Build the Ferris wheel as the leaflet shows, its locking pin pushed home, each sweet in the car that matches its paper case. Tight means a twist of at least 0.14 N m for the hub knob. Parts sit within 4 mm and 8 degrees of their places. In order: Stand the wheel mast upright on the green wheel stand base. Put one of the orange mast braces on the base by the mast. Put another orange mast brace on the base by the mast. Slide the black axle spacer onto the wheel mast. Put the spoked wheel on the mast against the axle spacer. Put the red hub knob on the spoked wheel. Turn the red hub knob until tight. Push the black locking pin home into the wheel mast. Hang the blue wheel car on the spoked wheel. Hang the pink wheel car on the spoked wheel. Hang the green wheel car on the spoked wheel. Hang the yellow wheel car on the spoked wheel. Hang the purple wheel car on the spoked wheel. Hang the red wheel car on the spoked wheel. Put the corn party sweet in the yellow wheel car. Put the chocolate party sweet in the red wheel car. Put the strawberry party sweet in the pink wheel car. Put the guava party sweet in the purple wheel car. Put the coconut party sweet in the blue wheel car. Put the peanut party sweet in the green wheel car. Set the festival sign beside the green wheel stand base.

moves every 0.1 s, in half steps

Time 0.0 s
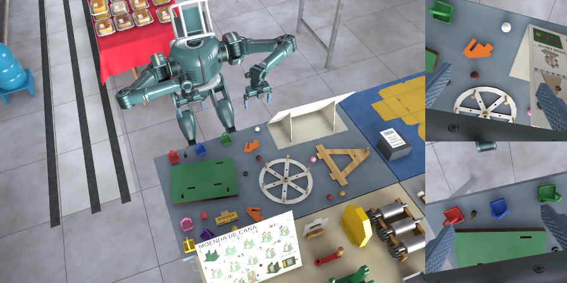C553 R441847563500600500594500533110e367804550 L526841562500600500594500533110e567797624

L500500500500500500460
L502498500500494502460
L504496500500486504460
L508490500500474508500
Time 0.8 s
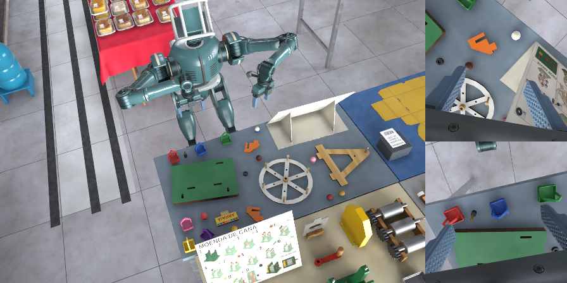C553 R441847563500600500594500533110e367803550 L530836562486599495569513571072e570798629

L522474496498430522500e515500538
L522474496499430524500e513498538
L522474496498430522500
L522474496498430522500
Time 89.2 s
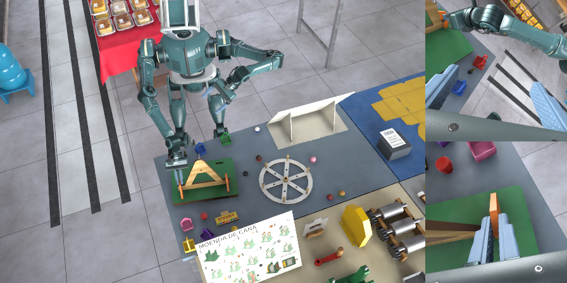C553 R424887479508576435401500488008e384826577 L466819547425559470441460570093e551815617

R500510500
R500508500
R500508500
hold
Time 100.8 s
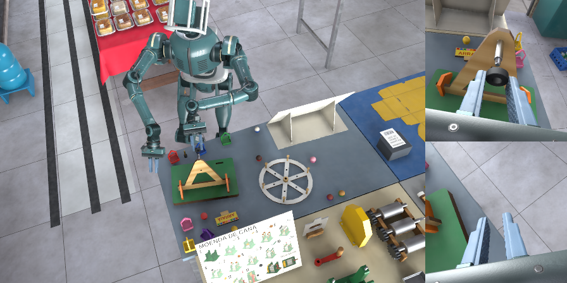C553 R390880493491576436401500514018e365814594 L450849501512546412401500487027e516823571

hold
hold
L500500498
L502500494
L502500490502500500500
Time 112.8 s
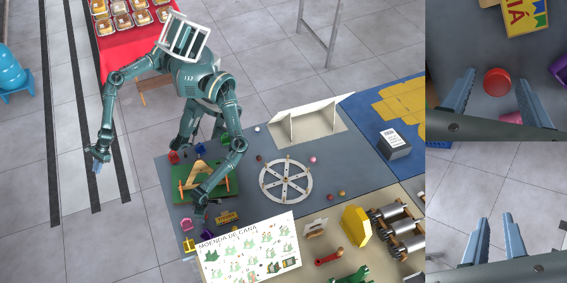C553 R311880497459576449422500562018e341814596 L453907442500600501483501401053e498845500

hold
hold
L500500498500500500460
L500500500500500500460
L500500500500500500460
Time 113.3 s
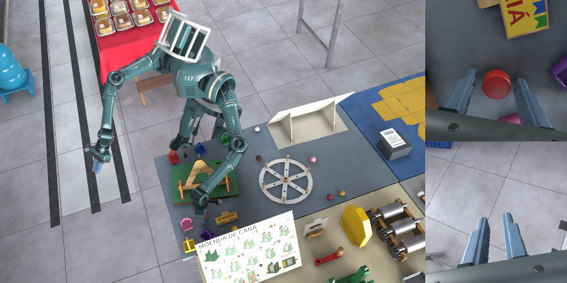C553 R311880497459576449422500562018e341814596 L453908442500600501483501401045e498845500

L500500500500500500460
L500500500500500500465
L500500500
hold
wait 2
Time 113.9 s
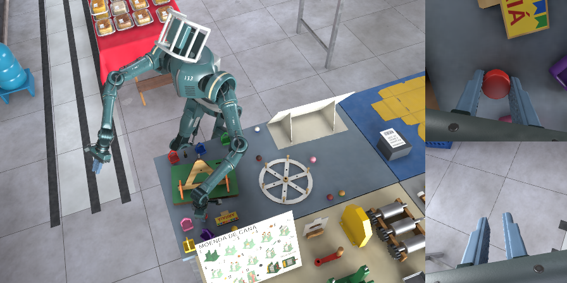C553 R311880497459576449422500562018e341814596 L453908442500600501483501401032e498845500

R498488506500506494528 L500486500
R496472512500516488500 L498468500
R492446522500528478500 L492446500496506502500
R493430532499538470500 L482432500494514502500
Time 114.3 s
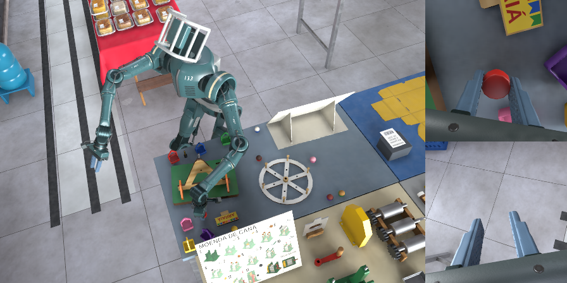C553 R311874499461579453429507570039e340811598 L452902442500600500482500402032e499843500

R489408540497546462500 L462418503488528504500
R489398544497552456500 L442410505482540508500
R489392546497556452500 L428402508476552511500
R491396544499556454500 L422398512474556511500
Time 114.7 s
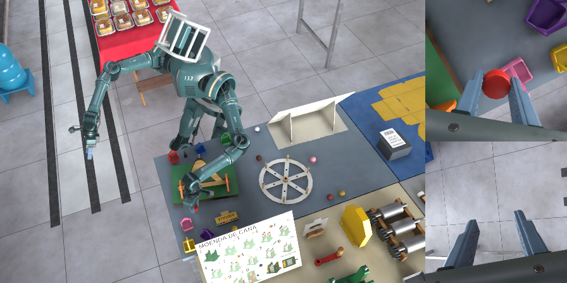C553 R309854509472589464463525590046e339802603 L441883443493599488457486411032e500838499

R491406540499550458500 L422394518472558511500
R493420532499542466500 L424392522470560511500
R495444524499530476500 L431392526468558507500
R498462514500520484500 L435390533466558505500
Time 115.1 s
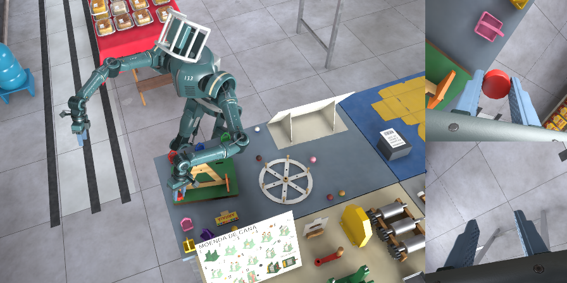C553 R308837516486594469499531595046e340797603 L426861447479594473426467441032e499832498

L441388541462558505500e498468496
R500494502 L447390545460556503500e502468498
R500500500502500500500 L453390551458554501500e500468498
L455390557456556499500
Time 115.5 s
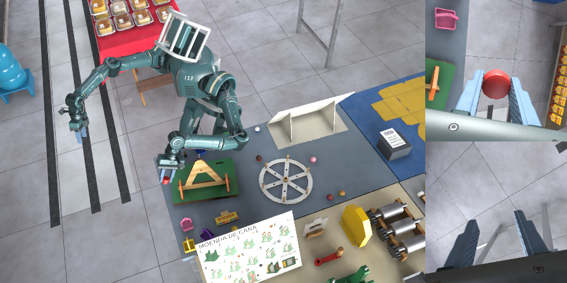C553 R308835517488595470504531595046e341797602 L415838456464584459411455487032e499826497

R500502500500500500500 L461392563452554499500
L467394569450552497500
L476398575448548495500
L482404578448546495500
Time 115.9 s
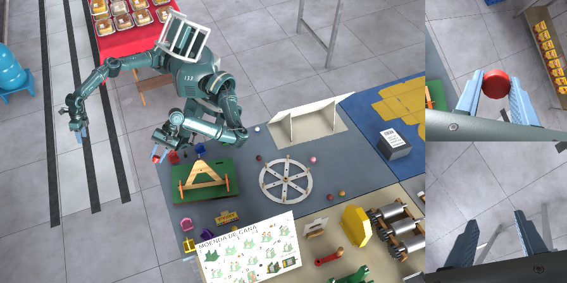C553 R308835517488595470504531595046e341797602 L408816470448568448414462536032e498820497

L486410580446544493500
L490414580446542493500
L494426574452538493500
L495440562460530495500
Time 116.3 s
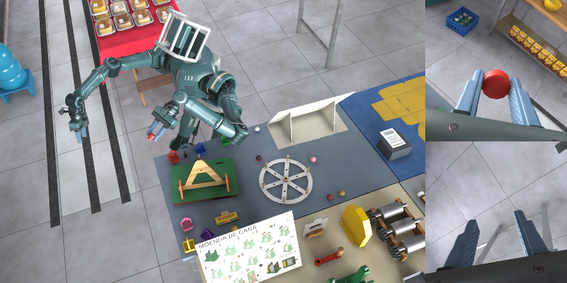C553 R308835517488595470504531595046e341797602 L405798487435550443429487569032e498815498

L497456544470522497500
L497472530480514498500
L498488514
L500496504498502500500
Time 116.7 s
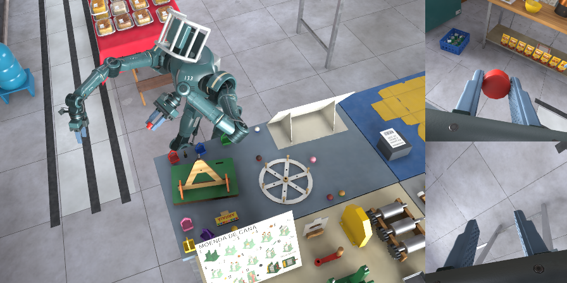C553 R308835517488595470504531595046e341797602 L405791494429542443437500578032e498812498

hold
hold
B500500501
B499500507
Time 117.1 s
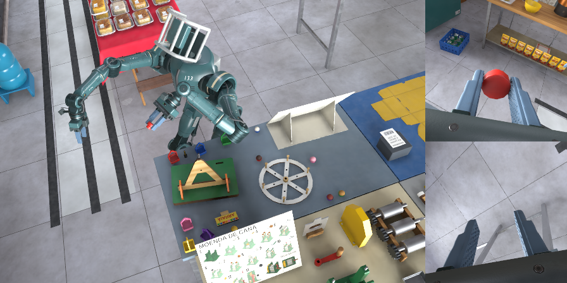C553 R308835516488595470504531595046e341797602 L405791493429542443437500578032e498812498

B496501518
B494502531
B492502544
B490502556
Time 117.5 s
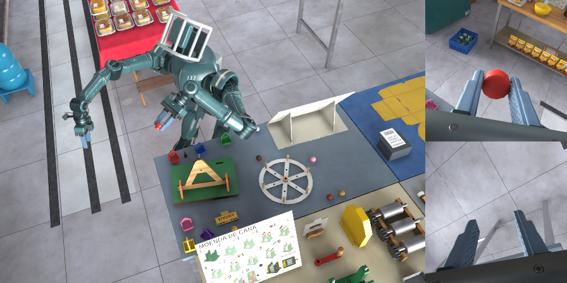C553 R318835507490595469496531595046e345797595 L417791492434542438431500573032e510812504

B489503565
B487504573
B487504576
B486503580
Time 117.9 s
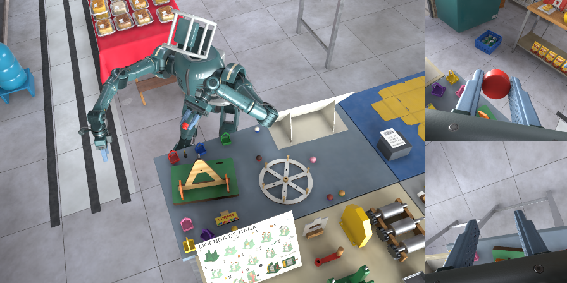C553 R348835486497595468477530593046e356797577 L448792491448542426418500557032e536812521

B486503580
B486503577
B487503572
B488503565
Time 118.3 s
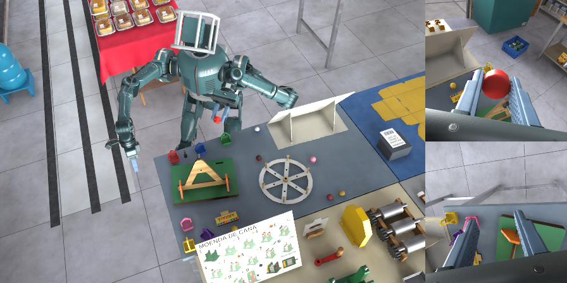C553 R385835471504595468457530585046e373797562 L481791498466542416407500538032e561812547

B490503557
B492502545
B494502534
B497501520
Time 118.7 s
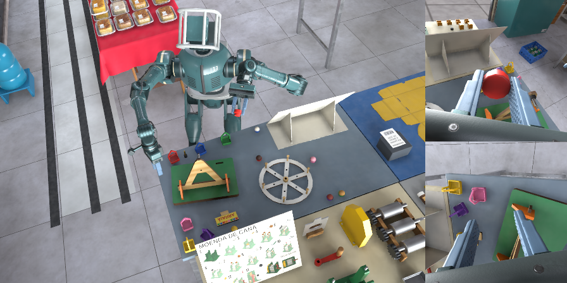C553 R408835466508595469447530579046e385797554 L500791505477542412403500525032e573812566

B499501509
B501501509
B502502519
B504504534
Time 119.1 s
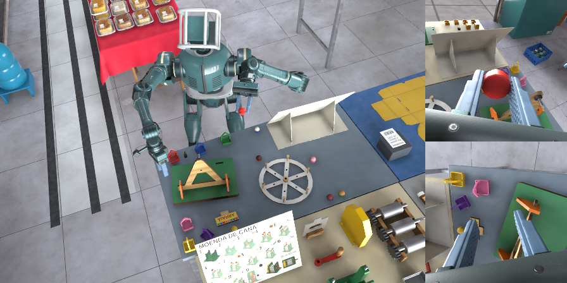C553 R417835463510595469443531576046e388797551 L506791507481542411402500521032e576812570

B505506547
B506508558
B507509566
B507509573
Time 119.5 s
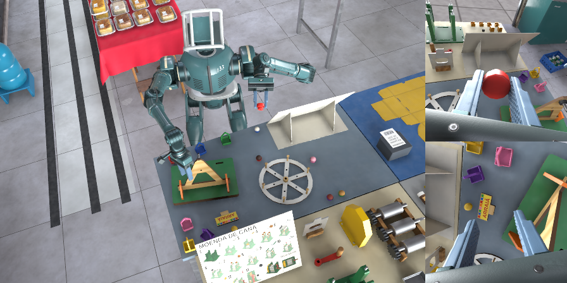C553 R447835456514595471432531566046e405797538 L529791514495542410400500505032e588812586

B507510577
B508510579
B508510579
B508510577
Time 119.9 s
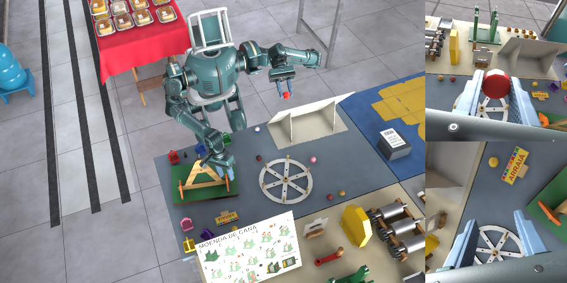C553 R492835455520595475418530549046e433797525 L558791529516542411402500482032e599812613

B507510571
B506509564
B505507555
B505505545
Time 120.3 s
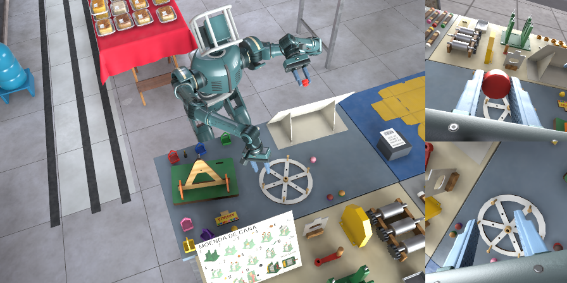C553 R528835462525595479411530533046e457797519 L580792547532542415407500464032e604812637

B504504532
B502502519
hold
hold
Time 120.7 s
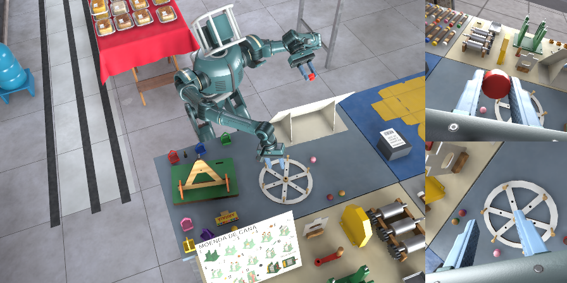C553 R541835465526595481409530527046e465797518 L586792554538542418409500458032e604812646

hold
hold
hold
hold
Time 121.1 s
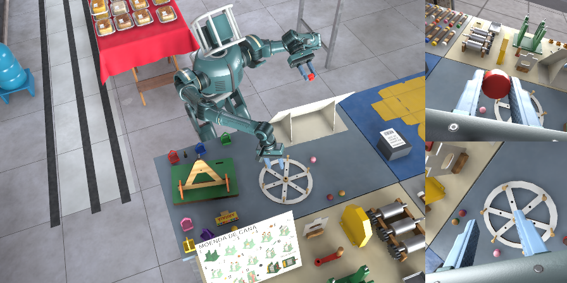C553 R540835465526595481409531527046e465797518 L586791554538542418409500458032e604812645

R502512506504506498500
R506526512510512498500
R512548522516520496500
R519566530522528494500
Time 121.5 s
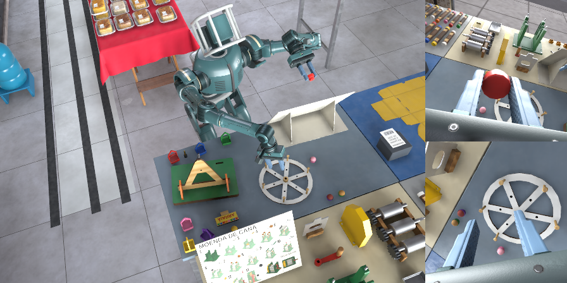C553 R542842468526595486413530539046e465799517 L586791554538542418409500458032e604812645

R523586540530536491500
R527598545536544489500
R529604549538546487500
R531608551538548487500
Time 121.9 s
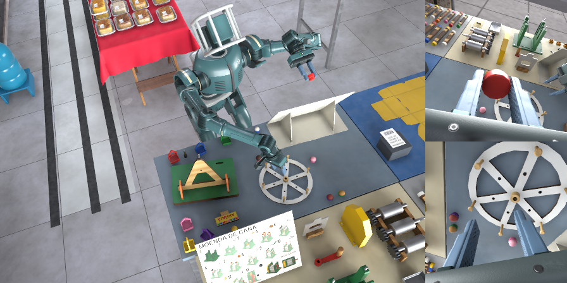C553 R547859476531595499429524566046e465808515 L586791554538542418409500458032e604812645

R531606549538548487500
R529602547536546489500
R525586539532540491500
R521570534526532491500
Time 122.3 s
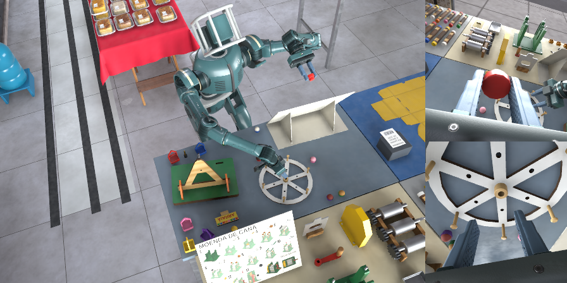C553 R553882486541590513458506591046e464820513 L586791554538542418409500458032e604812645

R516548522518522494500
R508532514512514496500
R504514506506508498500
hold
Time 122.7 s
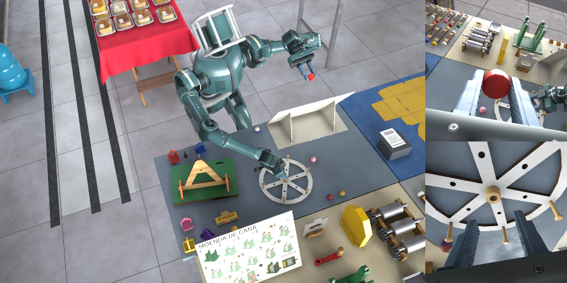C553 R555888489545588516467500594046e464825513 L586791554538542418409500458032e604812645

R500498500
hold
R500502500
R502514500
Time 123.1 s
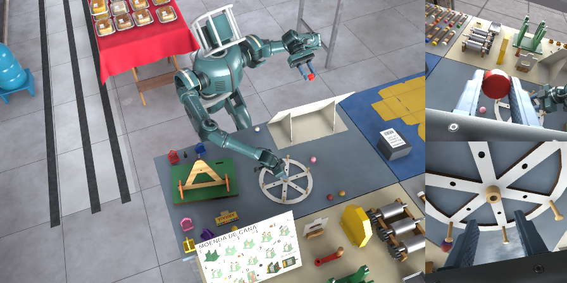C553 R555888489545588516467500594046e464825513 L586791554538542418409500458032e604812645

R506530502
R510548502498500500500
R510558504
R512552504
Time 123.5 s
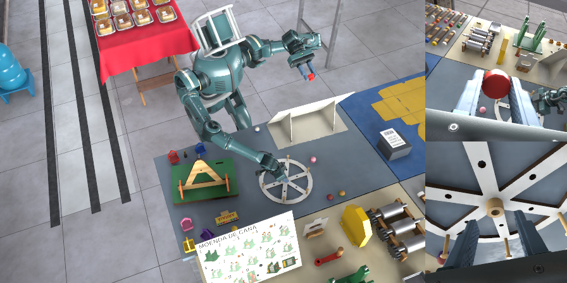C553 R557898489544588515467501594046e467830515 L586791554538542418409500458032e604812645

R512538504
R512530504
R510524504
hold
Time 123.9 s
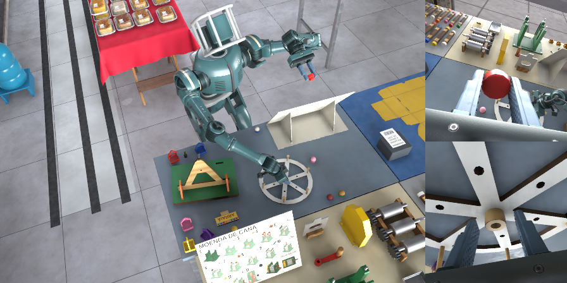C553 R559903490545588515467501594046e471835518 L586791554538542418409500458032e604812645

R502504500
hold
R500500500500500500460
R500500500500500500460
R500500500500500500460
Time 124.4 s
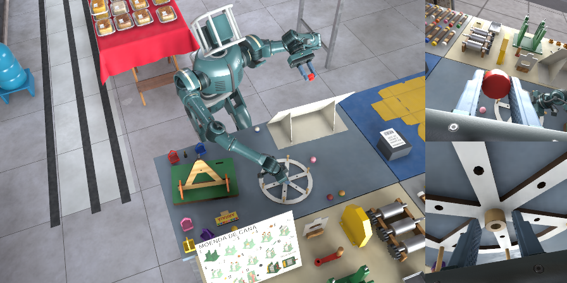C553 R560904490545588515467501594036e472836518 L586791554538542418409500458032e604812645

R500500500500500500464
R500500500
hold
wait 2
R500486500
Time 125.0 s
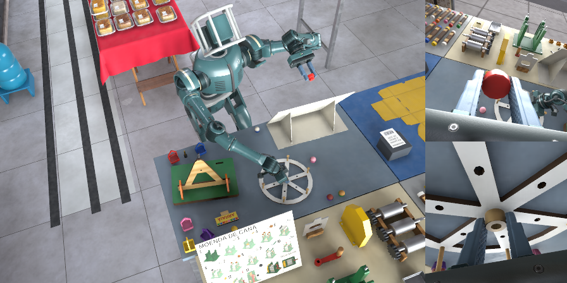C553 R560904490545588515467501594026e472836518 L586791554538542418409500458032e604812645

R500468498
R500444496496500502500
R496426494492496506500
R492408490480486514500
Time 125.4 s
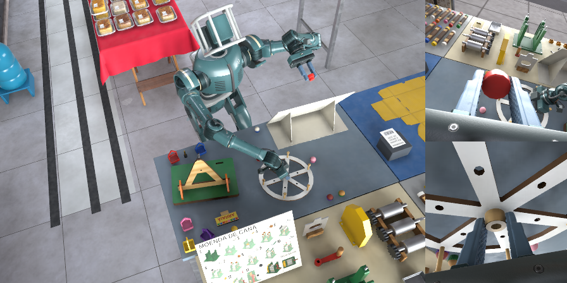C553 R559892489541590512465504594026e470829516 L586791554538542418409500458032e604812645

R490394484470478523500
R488380482463472531500
R486374478459470535500
R485372476457470537500
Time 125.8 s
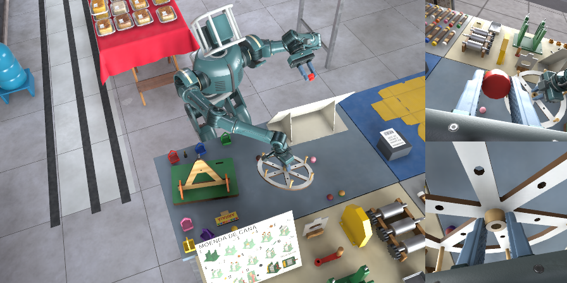C553 R556867485520598492445518582026e475812520 L586791554538542418409500458032e604812645

R485376476459472535500
R488388480463474531500
R490408482471478525500
R494432486478484518500
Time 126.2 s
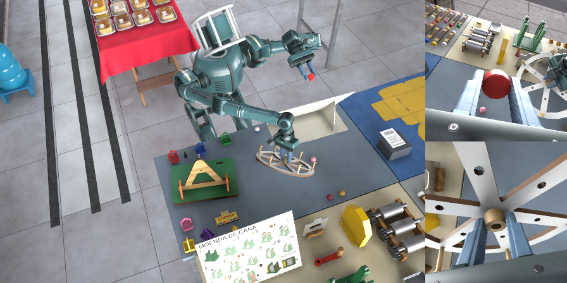C553 R553846482503595470428523565026e482800528 L586791554538542418409500458032e604812645

R496456490486490512500
R498480496492496506500
hold
R500500500
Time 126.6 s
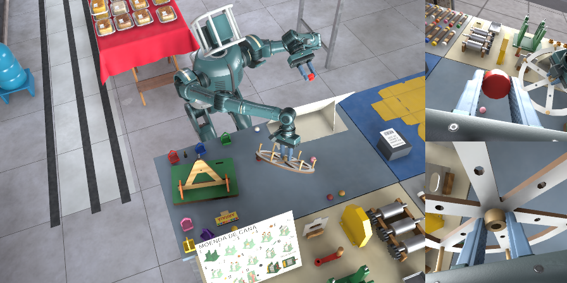C553 R553842481500594465425523562026e484798531 L586791554538542418409500458032e604812645

hold
hold
B498498500
B495495502
B492492503
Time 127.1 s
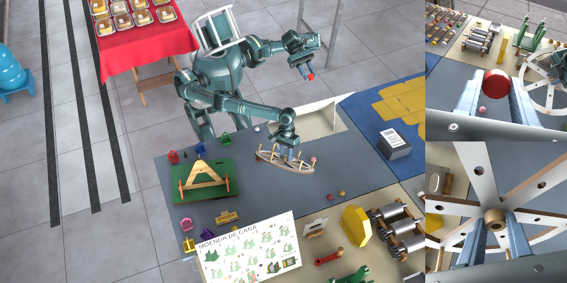C553 R552842481500594465425523562026e483799531 L585792554538542418409500458032e603812646

B488488505
B485484506
B481481507
B478478508
